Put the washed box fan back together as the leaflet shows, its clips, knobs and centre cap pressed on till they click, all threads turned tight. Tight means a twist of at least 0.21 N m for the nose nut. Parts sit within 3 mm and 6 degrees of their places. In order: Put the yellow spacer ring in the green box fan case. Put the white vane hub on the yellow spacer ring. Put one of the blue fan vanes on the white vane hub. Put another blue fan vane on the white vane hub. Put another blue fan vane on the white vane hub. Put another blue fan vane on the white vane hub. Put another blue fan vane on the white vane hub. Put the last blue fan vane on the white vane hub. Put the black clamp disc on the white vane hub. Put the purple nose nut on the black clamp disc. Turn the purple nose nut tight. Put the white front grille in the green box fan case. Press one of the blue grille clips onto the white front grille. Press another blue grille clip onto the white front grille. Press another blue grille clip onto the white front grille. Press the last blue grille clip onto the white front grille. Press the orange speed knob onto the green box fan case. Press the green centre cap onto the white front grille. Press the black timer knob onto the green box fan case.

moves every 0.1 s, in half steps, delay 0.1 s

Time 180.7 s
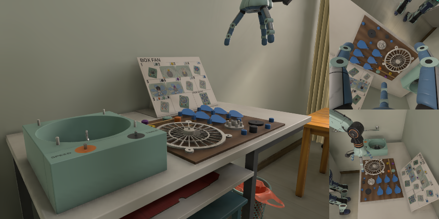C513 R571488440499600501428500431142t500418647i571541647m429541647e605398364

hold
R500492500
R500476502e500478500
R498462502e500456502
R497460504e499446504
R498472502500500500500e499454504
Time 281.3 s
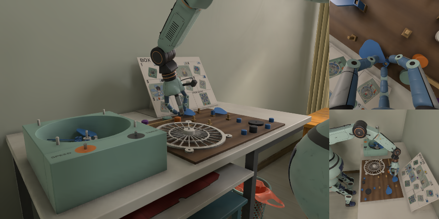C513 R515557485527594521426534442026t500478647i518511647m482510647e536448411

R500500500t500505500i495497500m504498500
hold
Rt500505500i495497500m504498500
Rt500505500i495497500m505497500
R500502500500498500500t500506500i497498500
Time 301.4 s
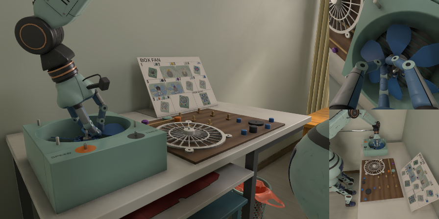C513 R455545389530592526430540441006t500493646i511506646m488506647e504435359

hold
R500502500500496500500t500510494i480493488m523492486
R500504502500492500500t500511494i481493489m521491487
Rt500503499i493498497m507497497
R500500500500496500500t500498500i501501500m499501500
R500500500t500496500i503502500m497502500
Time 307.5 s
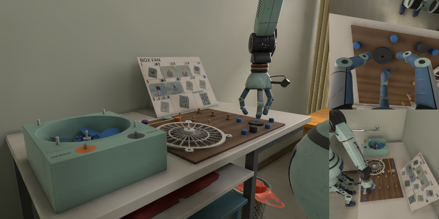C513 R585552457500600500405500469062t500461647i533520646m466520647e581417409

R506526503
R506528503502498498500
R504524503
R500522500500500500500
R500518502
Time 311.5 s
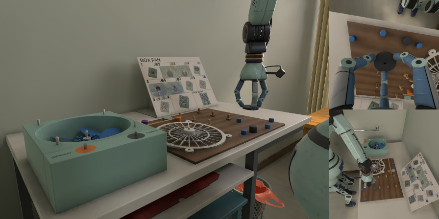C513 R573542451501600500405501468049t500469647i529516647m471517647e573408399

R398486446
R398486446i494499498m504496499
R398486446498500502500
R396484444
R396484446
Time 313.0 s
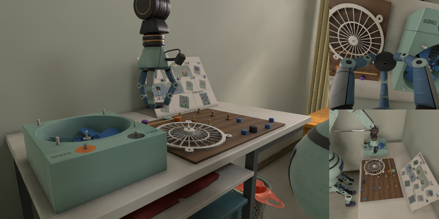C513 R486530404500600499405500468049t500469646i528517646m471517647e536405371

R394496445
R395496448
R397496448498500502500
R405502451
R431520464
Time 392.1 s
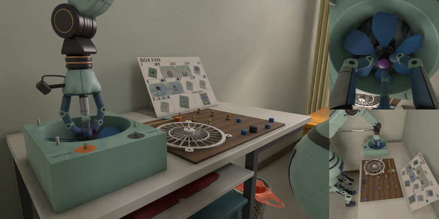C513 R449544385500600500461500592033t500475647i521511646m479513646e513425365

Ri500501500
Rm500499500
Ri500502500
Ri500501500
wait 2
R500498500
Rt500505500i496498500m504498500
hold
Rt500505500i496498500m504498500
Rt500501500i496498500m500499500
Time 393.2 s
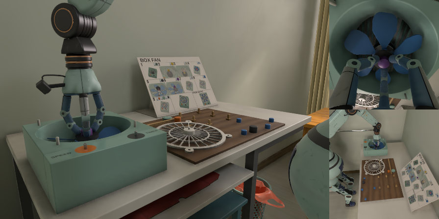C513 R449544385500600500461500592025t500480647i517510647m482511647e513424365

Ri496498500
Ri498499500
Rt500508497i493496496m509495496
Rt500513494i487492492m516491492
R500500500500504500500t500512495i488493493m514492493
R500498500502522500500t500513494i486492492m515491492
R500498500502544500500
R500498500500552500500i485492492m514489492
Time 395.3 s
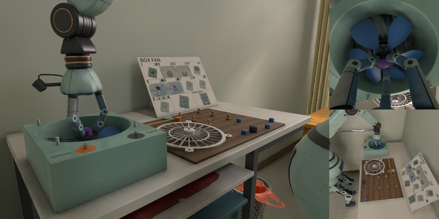C513 R449544385500600500521500598025t500479647i519504646m485516646e513424365

Ri503507501m495498501
Rt500498500i502506501m497497501
Rm498498500
hold
Ri500501500m499499500
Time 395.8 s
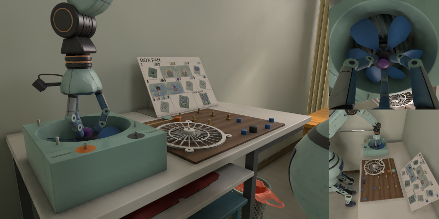C513 R449544385500600500522500598034t500475647i522512647m478513647e513424365

hold
hold
Rt500488500i510506500m490506500
Rt500487500i512507500m489506500
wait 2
Rm498501500
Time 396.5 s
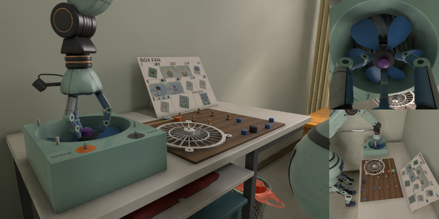C513 R449544385500600500522500598060t500462647i533519647m467519647e513424365

hold
R500502500
R500508498498494500500
R500514498
R500516500500496500500
R500514500
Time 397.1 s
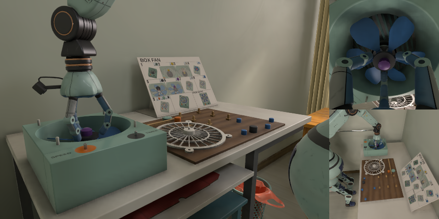C513 R449546385500600500519500598061t500462647i534519647m467519647e512426365

hold
hold
hold
Rt500505500i495498500m505497500
hold
Rt500505500i495497500m505497500
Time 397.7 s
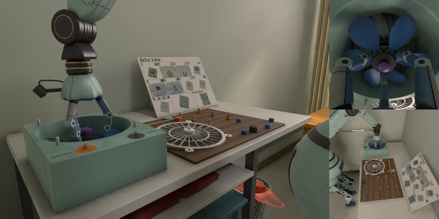C513 R449547385500600500518500598056t500465647i531518647m468518647e511426365

Rt500505500i496497500m500500499
Rt500501500i496497500
Rt500499500i499499500
Rt500507498i492495497m511494497
Rt500515495i484491493m519489494
Rt500519493i478487490m525486491
hold
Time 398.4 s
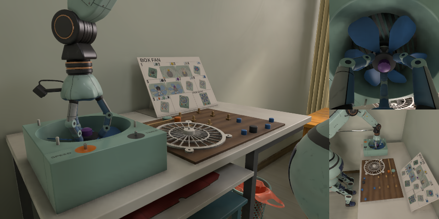C513 R449547385500600500518500598048t500469646i526516646m470517646e511426366

R500500500500504500500m523487491
R498500500500512502500
R498500500500516502500
R498500502500518500500
R498500502500518500500
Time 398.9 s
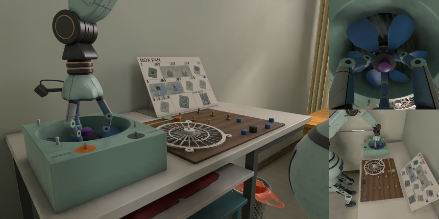C513 R449547384500600500528500596048t500469646i528514646m472518646e512426366

R498500502500518500500i476490490m519485491
R498500502500516500500
R496500501i475493490m517483492
hold
Ri474494490m516482492
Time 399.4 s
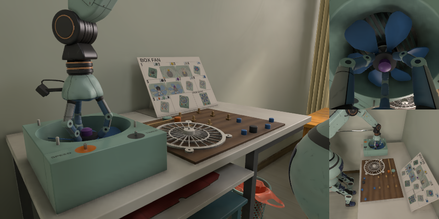C513 R449547384500600500536500593047t500469646i529513646m473518646e511426366

hold
R496500501500508502500
R498500502500516502500
R498500502500522500500i474493489
R496500501500524500500
R495500503500520500500i473495490m516483492
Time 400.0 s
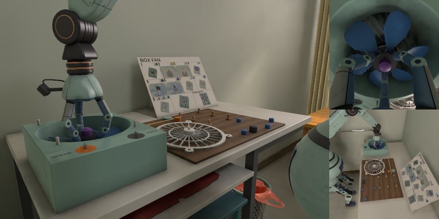C513 R449547384500600499547501589047t500469646i529512646m474518646e512426365

R497500504m515481492
Ri473497490m516479491
hold
Ri474499490m517478491
Rt500509497i488497496m510490496
Rt500501500i500499500m501500500
Rt500498500i502501500m498501500
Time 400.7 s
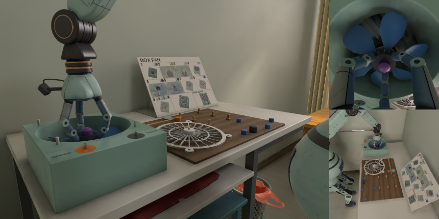C513 R449547385500600499550501587047t500469646i528511646m472519646e511426366

Rt500496500i503503500m496502500
Rt500495500i505506500m495501500
Rt500495500i504507500m495500500
Rt500495500i502505500m496499500
Ri501505500
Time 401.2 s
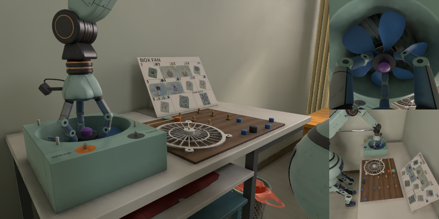C513 R449547385500600499551501586059t500463646i533515646m467521646e512426366

R500500500500494500500t500497501
R500500500500482500500i500503501
R500500500500472500500m501499501
R500500500500468500500i500500501m501499500
R500502500500472500500i501499500
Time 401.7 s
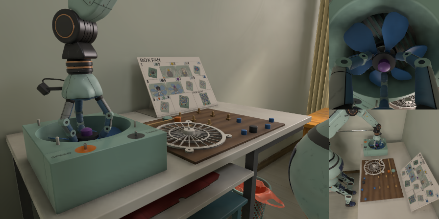C513 R449546385500600499537501593063t500460647i533520647m466519647e512426366

R500506500500480500500t500501500
R500506500500488500500t500502500
hold
R498500500
hold
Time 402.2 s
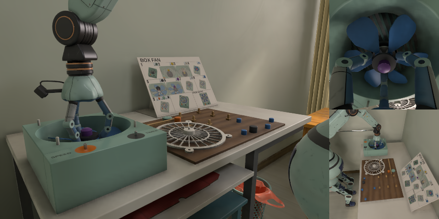C513 R449547385500600499525501597061t500461647i533519647m467519646e511427366

hold
Rt500506500i495497500m504498500
hold
Rt500506500m504498500
Rt500506500i495497500m500501500
R500500500t500501500m499501500
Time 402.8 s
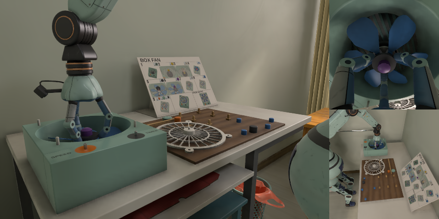C513 R449547385500600499525501597052t500467647i528516647m468518647e511427366

Ri495497500
Rt500511496i489493496m513492496
Rt500522492i477487489m525485490
Rt500529487i469482481m533481483
Rm532482484
R500500500500504500500i469481481
R500498502500512500500m531483484
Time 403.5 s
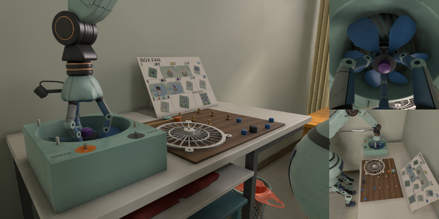C513 R449548384500600499525501597047t500470646i526515646m470516646e511427366

R500498502500516500500
R500498502502520500500
R498498502502520500500
R498498502500520500500t500527488i467484481m528481485
R498498502500518500500m526479485
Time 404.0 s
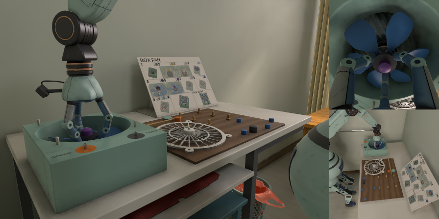C513 R449548384500600500539500592047t500470646i529513646m474519646e511427365

hold
Ri464487481m523477486
hold
hold
R495498503500510502500i463488481
R495500503500516502500m522477486
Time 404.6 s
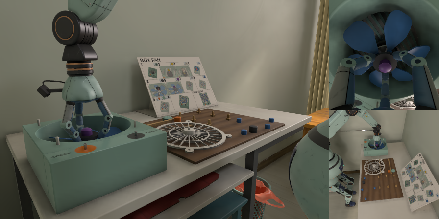C513 R450548384500600500544500590047t500470646i530512646m475519646e511426366

R495500503500520500500
R495498503500520500500t501527488i462489481m521475486
hold
R495500505502510502500t501527488i460491480m519473486
hold
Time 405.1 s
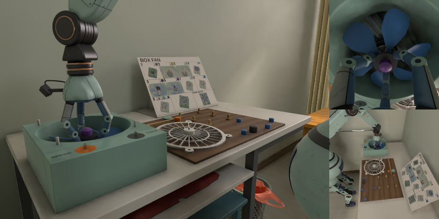C513 R450548384500600499552501586047t500470646i531511646m476520645e512426365

Rt501527488i460492480m518472486
R495500505500508500500
R495500505500502500500t501527488i459493480m517471486
R495500505500494500500
R495500505500492502500t501527488i459493480m517471486
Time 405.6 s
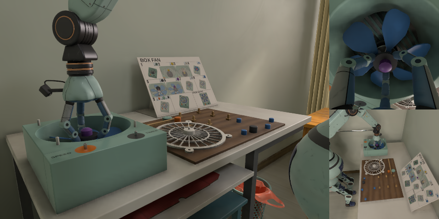C513 R450548384500600499549500587047t500470646i530512646m475519645e511427366

R495500503500492502500t501527488m519472486
Rt501527488i460491479
R497500504502502500500t501527488
Rt501527488i462490480
Rt502527488m522474485
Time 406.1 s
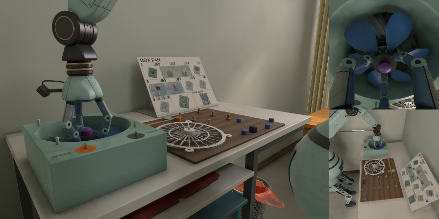C513 R449548384500600500541500591046t500470646i527515646m472516646e511427365

R498500502500508502500t502527488
R498500502500516502500t502527488
R498500502500522500500t502527488i462489480
R497500504500524500500t502527488
R497500504500526502500t502527488i462490480m521472485
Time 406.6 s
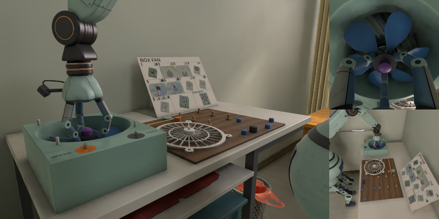C513 R449548384501600500547500588046t500470646i528514646m473518646e511427366

R497500504502528502500t502527488m520472485
R497500504502528502500t502527488i461491480m519471486
Rt502527488
R497500504500512502500t502527488
Rt502527488i461492480
